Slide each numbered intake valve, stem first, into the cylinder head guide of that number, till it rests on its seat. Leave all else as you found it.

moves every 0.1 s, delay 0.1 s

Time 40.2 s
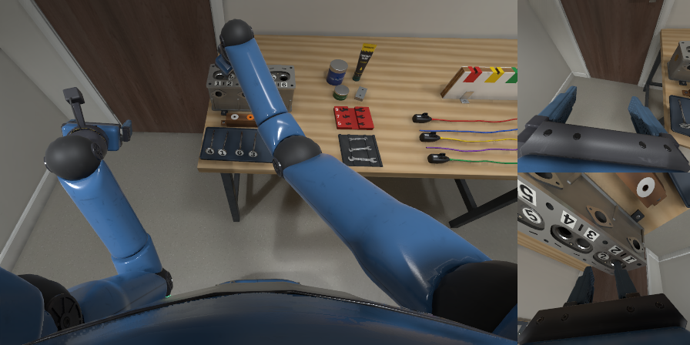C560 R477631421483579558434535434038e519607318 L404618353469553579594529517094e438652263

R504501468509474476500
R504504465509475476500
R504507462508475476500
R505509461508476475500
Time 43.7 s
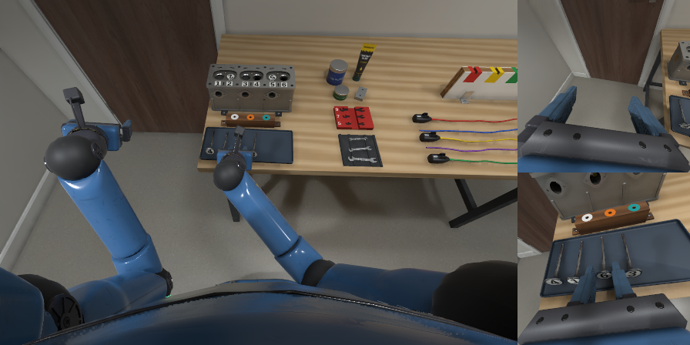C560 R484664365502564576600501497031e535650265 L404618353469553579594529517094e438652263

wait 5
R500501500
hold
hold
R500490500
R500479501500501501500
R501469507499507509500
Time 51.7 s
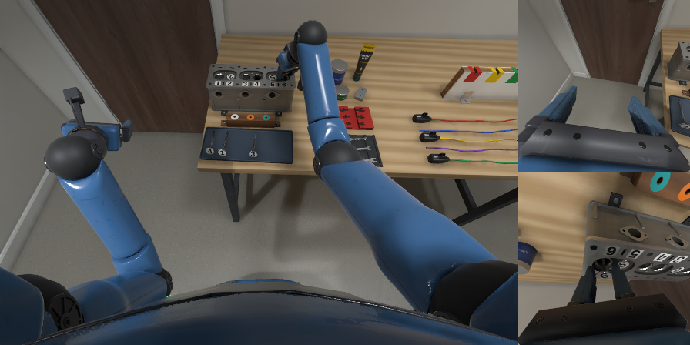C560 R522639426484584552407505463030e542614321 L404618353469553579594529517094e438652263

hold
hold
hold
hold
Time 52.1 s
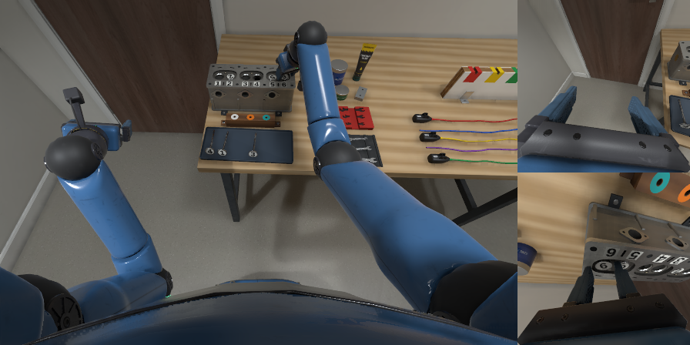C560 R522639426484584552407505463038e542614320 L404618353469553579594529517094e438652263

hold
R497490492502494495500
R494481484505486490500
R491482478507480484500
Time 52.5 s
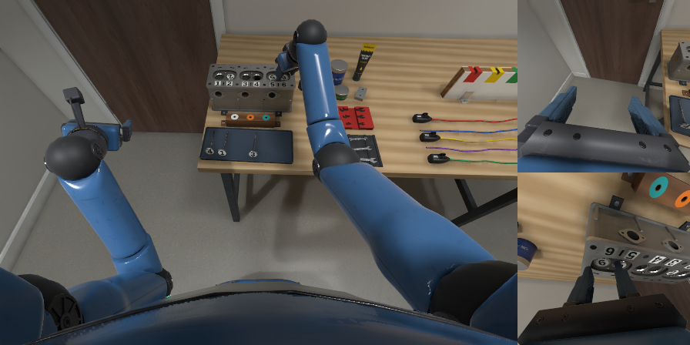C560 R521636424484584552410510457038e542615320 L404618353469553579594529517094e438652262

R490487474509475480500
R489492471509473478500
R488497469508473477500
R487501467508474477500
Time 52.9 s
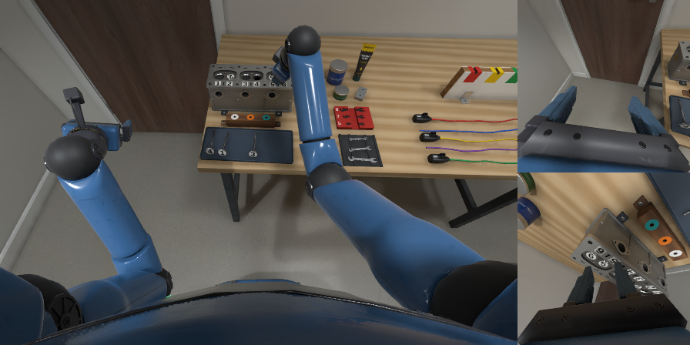C560 R516631412488581558439541432038e539624312 L404618353469553579594529517094e438652263

R487505465508474477500
R486508463507474476500
R485510462506474475500
R485513462506475475500
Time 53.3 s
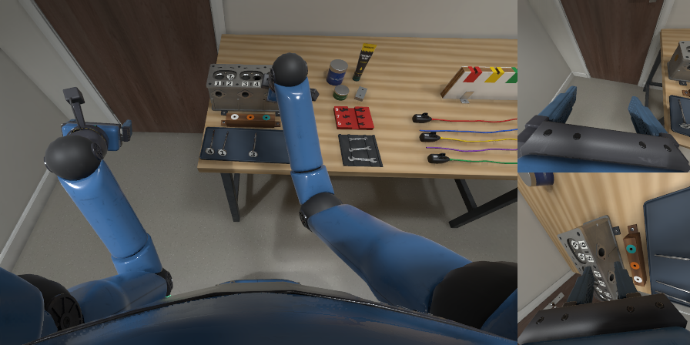C560 R510634396493577563488562423038e536634300 L404618353469553579594529517094e438652263

R485515462506475475500
R485516463506475474500
R486517464505476474500
R487519465505477474500
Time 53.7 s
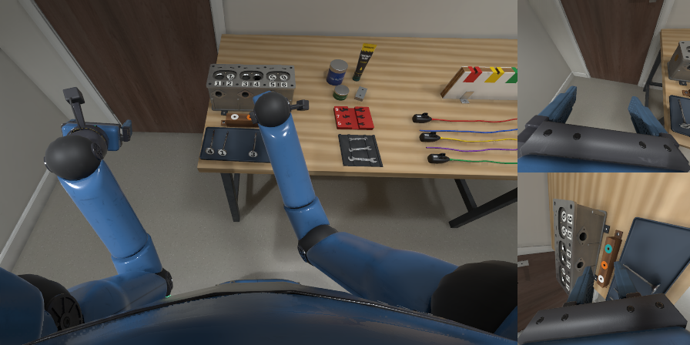C560 R504640380497573568542563434038e534644284 L404618353469553579594529517094e438652263

R487519467505477473500
R488519470504477472500
R489518473503478473500
R491518476503478472500
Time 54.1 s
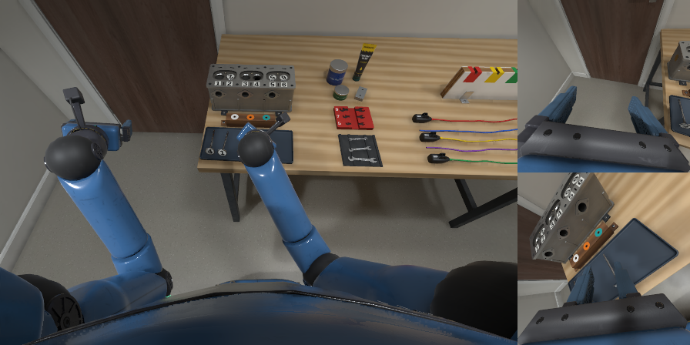C560 R498649366502569573583539461038e537650269 L404618353469553579594529517094e438652263

R492517479503479473500
R494516484502483477500
R496513489501488483500
R498508495500493491500
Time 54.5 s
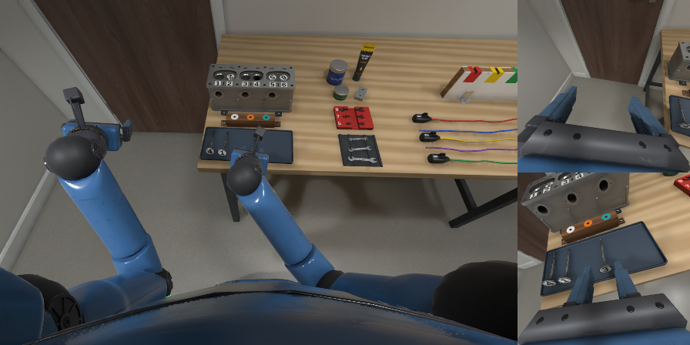C560 R495656357506564576599505488038e540652260 L404618353469553579594529517094e438652263

hold
R500500500500500500500
hold
R500501500
R501506504
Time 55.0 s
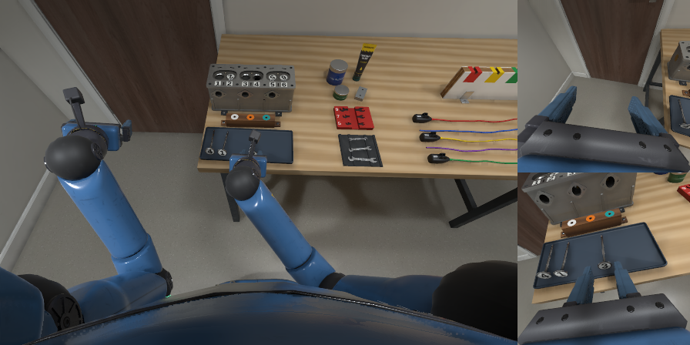C560 R494657356506564577600500492038e541653259 L404618353469553579594529517094e438652263

R501512509
R501513512
R501511513
R501508511
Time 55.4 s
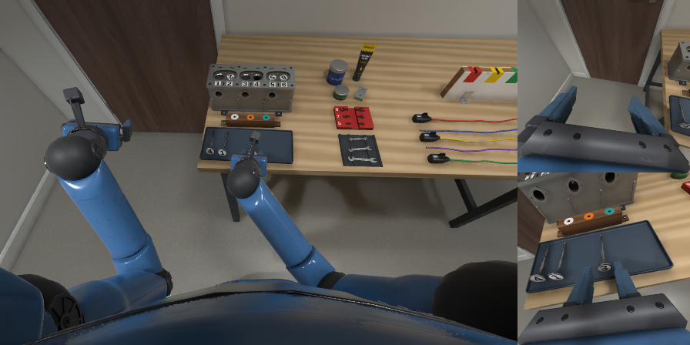C560 R495662360506564577600500492038e541652259 L404618353469553579594529517094e438652263

R500504509
R500501505
hold
hold
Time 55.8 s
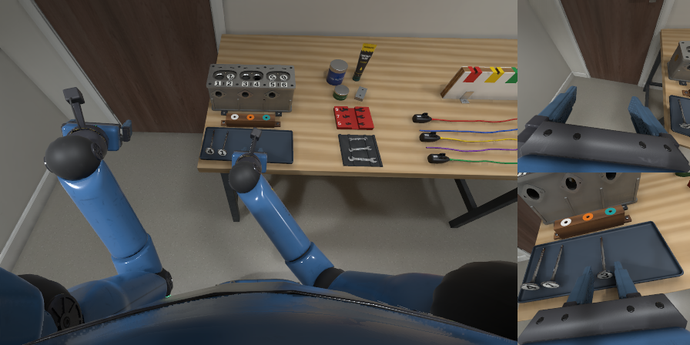C560 R495664364506564576600500492038e540652261 L404618353469553579594529517094e438652263

R500500500500501500462
hold
R500500500500500500500
hold
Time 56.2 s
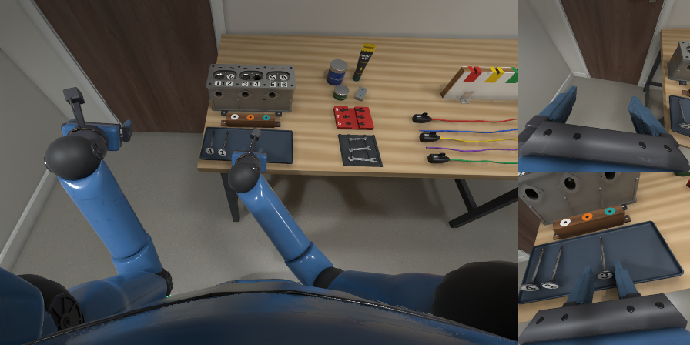C560 R495664364507564576600500491038e540652261 L404618353469553579594529517094e438652263

hold
hold
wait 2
R500489499
R499478501500501502500
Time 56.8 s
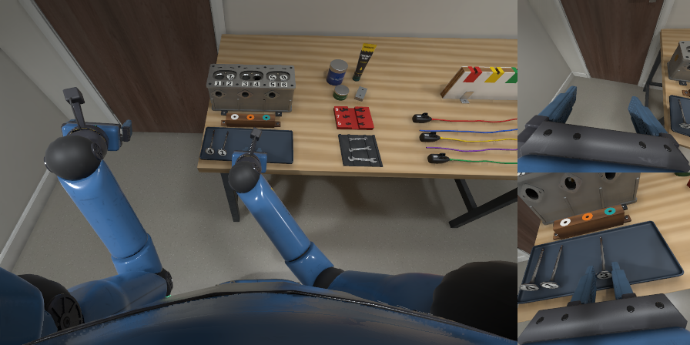C560 R495664364507564576600500491030e540652261 L404618353469553579594529517094e438652263

R495471507498506511500
R492468513497512520500
R490468517496517526500
R489468520494519528500
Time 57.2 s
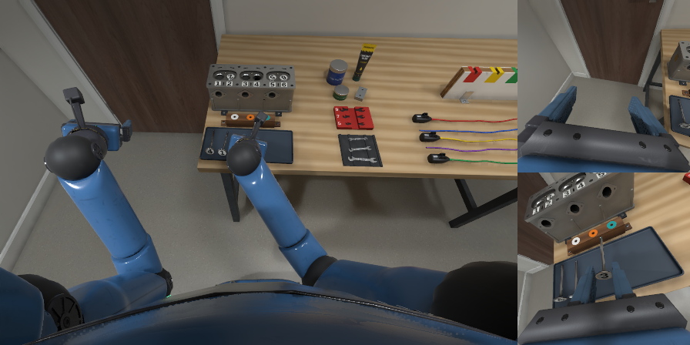C560 R493651368502567574595521478030e536650268 L404618353469553579594529517094e438652263

R489467522493519529500
R490466523493520528500
R492467525492521527500
R493467528491521527500
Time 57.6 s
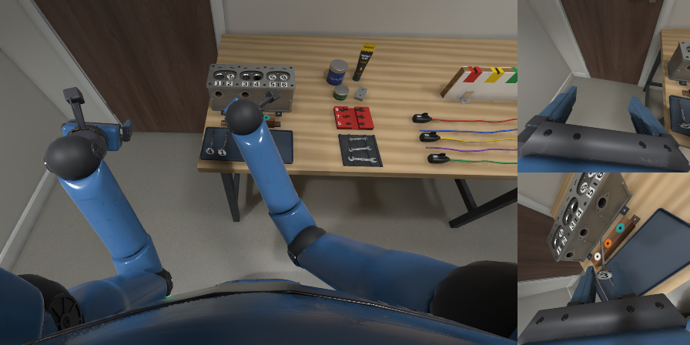C560 R488636378493574567567553449030e528643283 L404618353469553579594529517094e438652263

R494468530491522527500
R495469531490522526500
R497471533489522525500
R499474534488523525500
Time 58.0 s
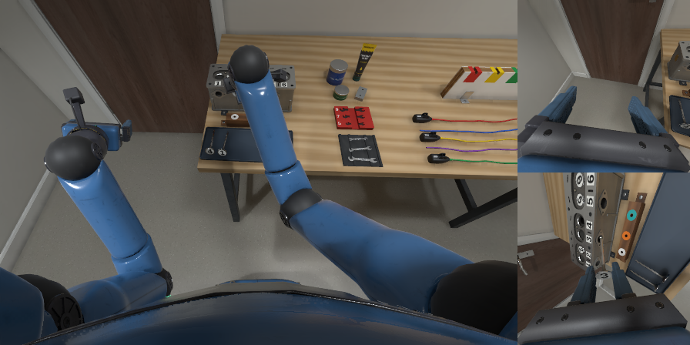C560 R486623391483579560521562424030e524630300 L404618353469553579594529517094e438652262

R501478535487523524500
R502482536487523523500
R504486536486524522500
R505491536485524522500
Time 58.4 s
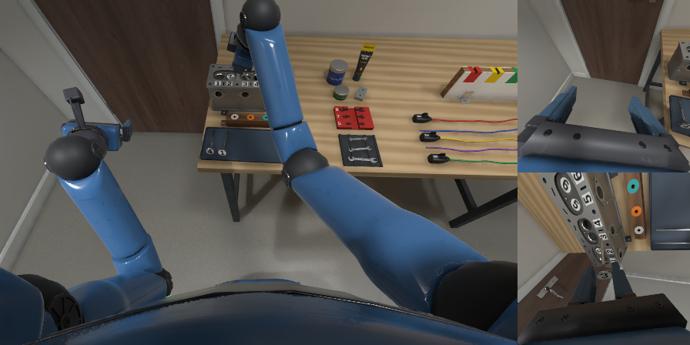C560 R486614407474582551472544415030e525614316 L404618353469553579594529517094e438652262

R506498536485524521500
R508504535485524519500
R506509530487519515500
R504512523491513510500
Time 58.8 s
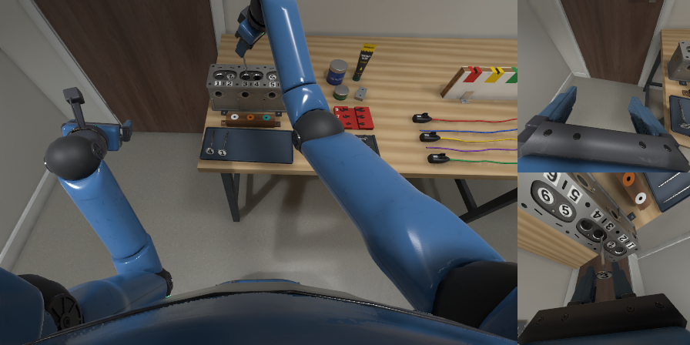C560 R489614423466584541434510425030e529597327 L404618353469553579594529517094e438652262

R502509513496507505500
hold
hold
R500501499500500500500
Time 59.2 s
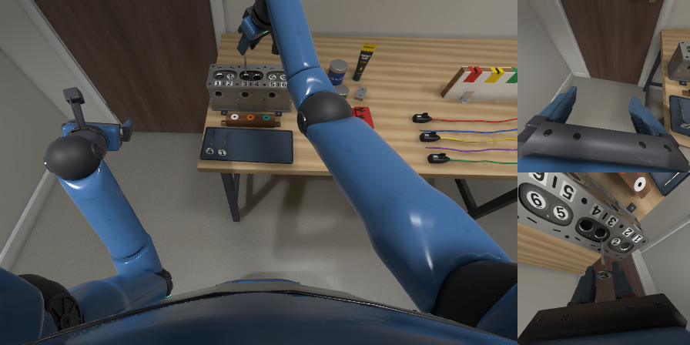C560 R490617428463584540427500431030e531589330 L404618353469553579594529517094e438652262

R500503500
R500517500501500499500
R500529500501500498500
R499526499
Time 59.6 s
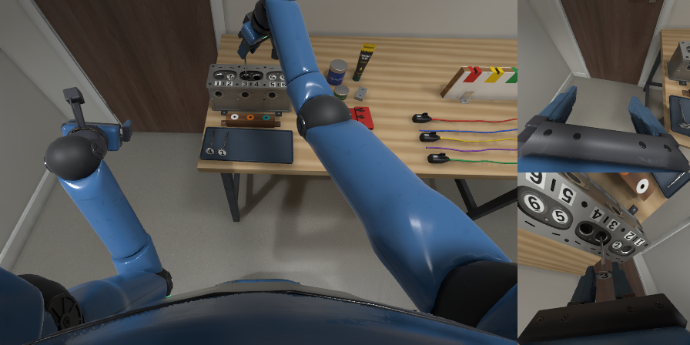C560 R490622428464584540427501431030e531591330 L404618353469553579594529517094e438652263

R499514499
R500506499
hold
hold
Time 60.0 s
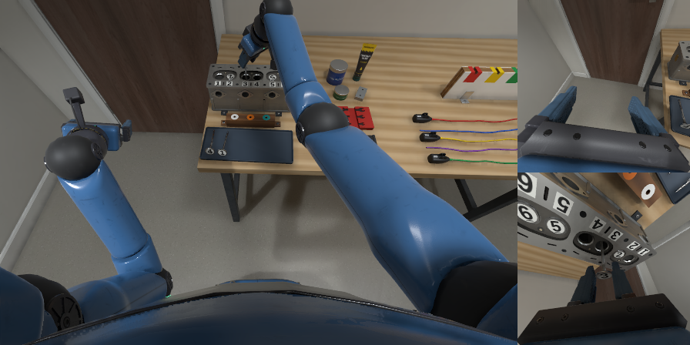C560 R489628428465585540427502431030e531594328 L404618353469553579594529517094e438652263

R500500500
R500501500
R500502500
R500503500
R500503500
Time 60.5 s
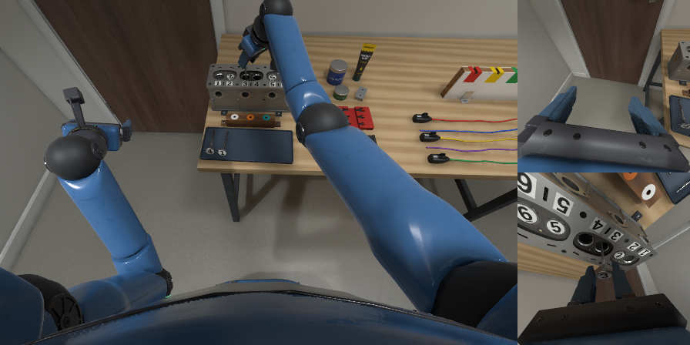C560 R489629428465585540427502431030e531594328 L404618353469553579594529517094e438652262

R500503500
hold
hold
hold
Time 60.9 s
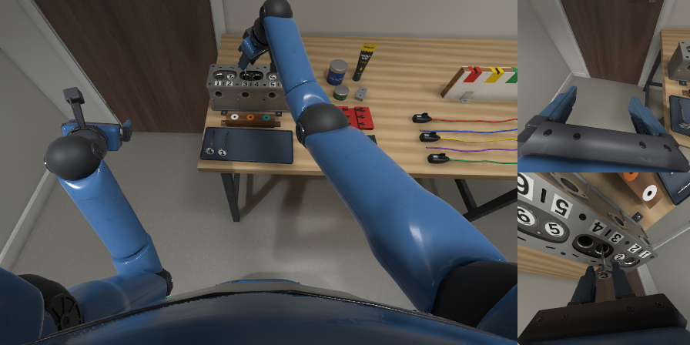C560 R489630428465585540427502431030e531594328 L404618353469553579594529517094e438652262

R500503500
R500506500
R501508500
R501508500
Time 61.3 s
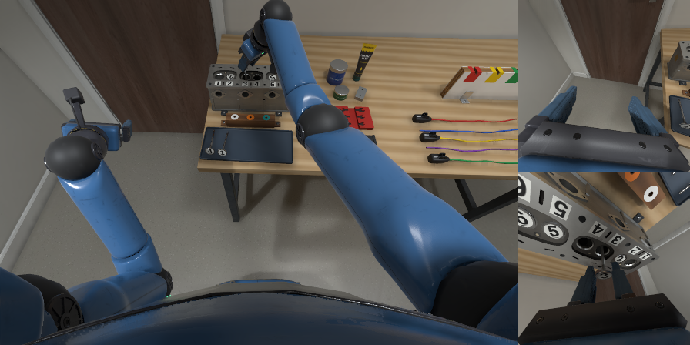C560 R489632428465584540427502431030e531595328 L404618353469553579594529517094e438652263

R500509500
R500508500
R500508500
R500510500
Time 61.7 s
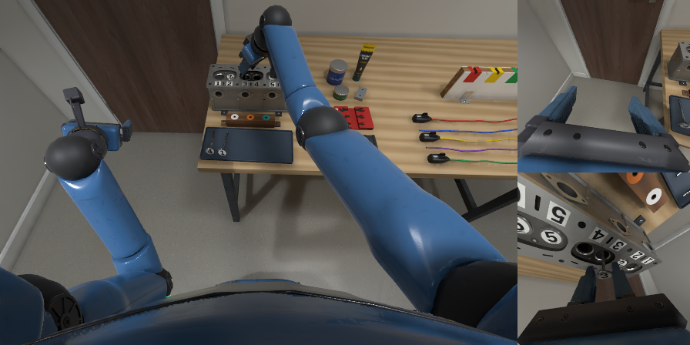C560 R489635428464584540427502431030e531596328 L404618353469553579594529517094e438652263

R500509500
R500509500
hold
hold
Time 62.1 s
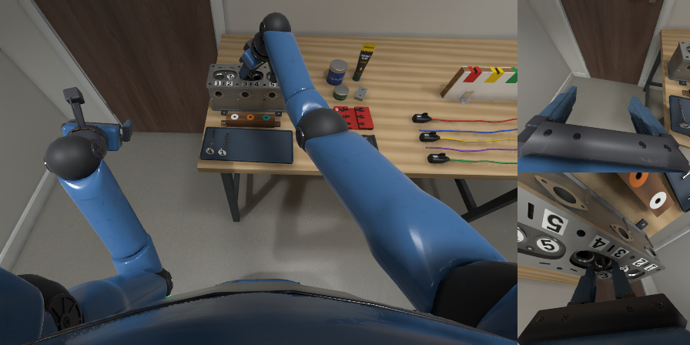C560 R489639428465584540427502431030e531597328 L404618353469553579594529517094e438652263

R500500500
hold
R500500500500500500510
R500500500500500500508
hold
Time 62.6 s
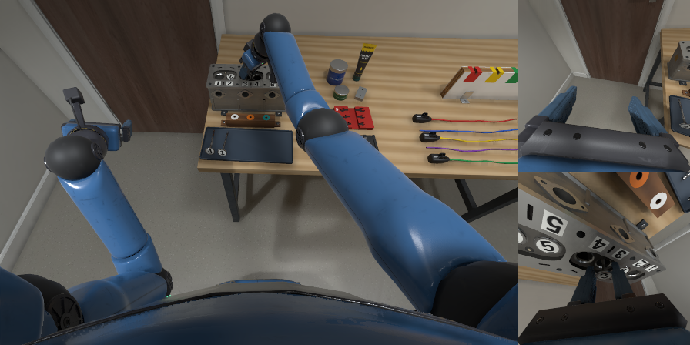C560 R489639428465585540427502431030e531597327 L404618353469553579594529517094e438652263

hold
hold
hold
hold
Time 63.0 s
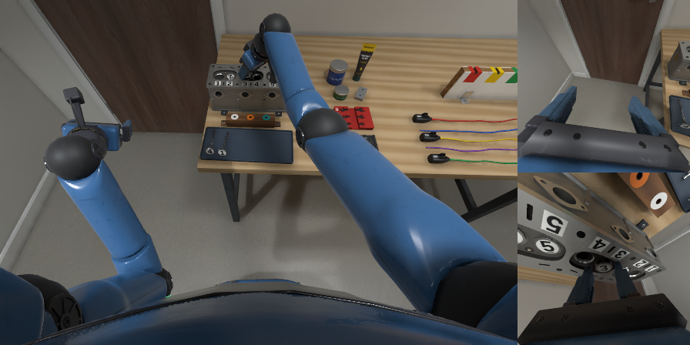C560 R489639428465585540427502431038e531597327 L404618353469553579594529517094e438652262

hold
hold
R498490492504495496500
R496481483508488491500
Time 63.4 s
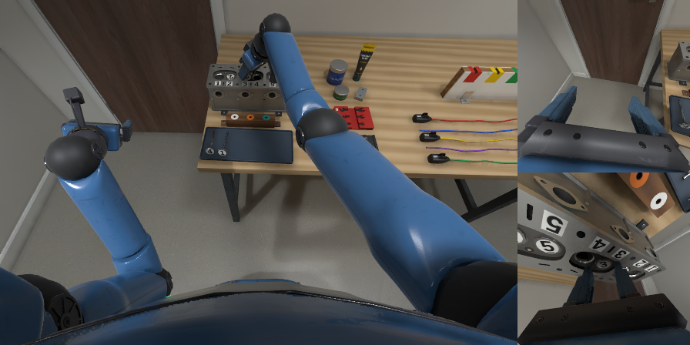C560 R489639427465585540428503431038e531597327 L404618353469553579594529517094e438652262

R493482475511482486500
R491486471514477482500
R490493467514475479500
R490499464514475478500
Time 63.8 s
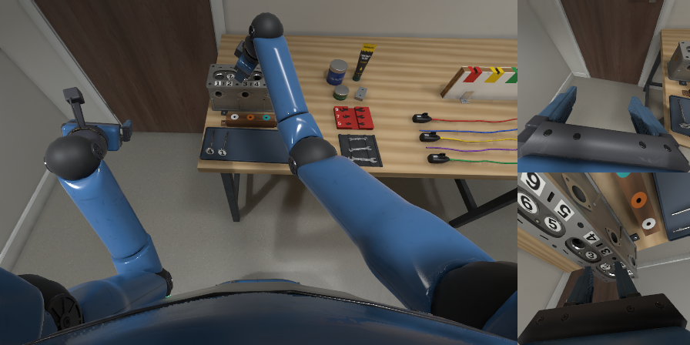C560 R486632416472584547455531416038e528610320 L404618353469553579594529517094e438652263

R489504461513475478500
R489507459512475477500
R488510458511475476500
R487514457511475475500
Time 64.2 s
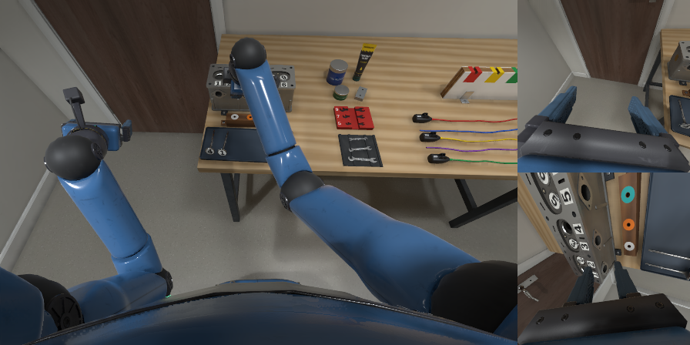C560 R481634399481582554502555417038e524624307 L404618353469553579594529517094e438652263

R488517458510476475500
R488519458509476474500
R489520460508476474500
R489520462507477474500
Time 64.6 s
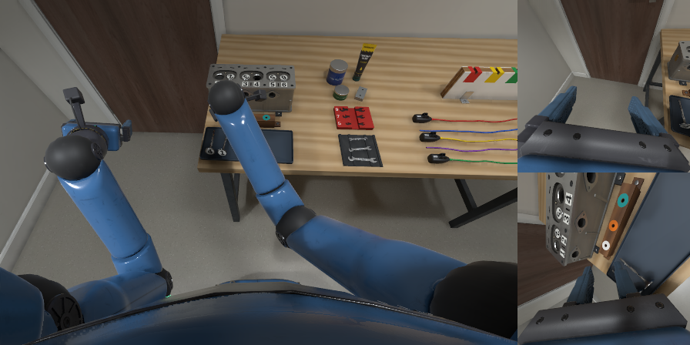C560 R477640383490579560547557433038e521635292 L404618353469553579594529517094e438652263

R490521464506478473500
R491521467505478473500
R492520472504478472500
R493519476503479473500
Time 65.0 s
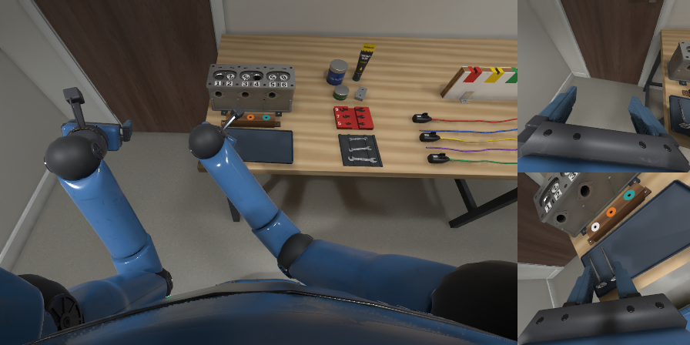C560 R472650365501575566589530465038e522642278 L404618353469553579594529517094e438652263

R495518482502483478500
R496514488502488483500
R498508493501493491500
R500503498500498497500
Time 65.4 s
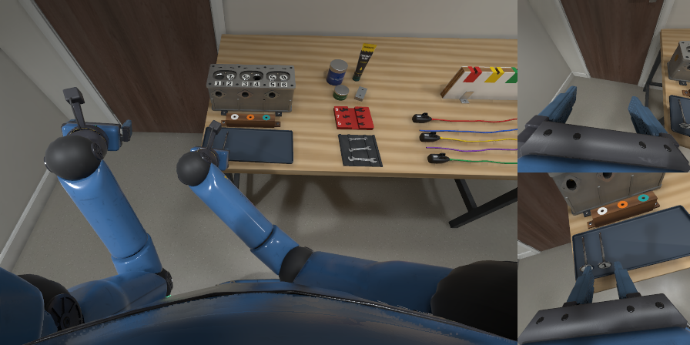C560 R469657358508571570599501488038e522645271 L404618353469553579594529517094e438652263

R500500500
hold
R500501500
R501506504500499501500
